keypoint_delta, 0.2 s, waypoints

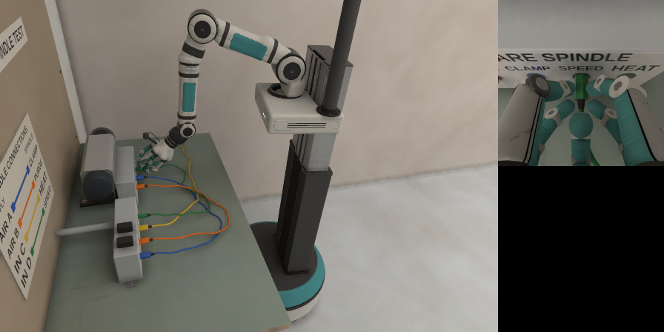R -389 836 1186, -69 69 -22, 36 59 73, 25, tips 0 -25 147, 23 -8 147, 10 14 146, 12 -17 93, -16 -5 147. Base. Camera 904, 4 56 83, 100 -7 0

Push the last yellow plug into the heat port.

R507485508496497503502502508t500500500i500500500m500500500r500500501l499500500
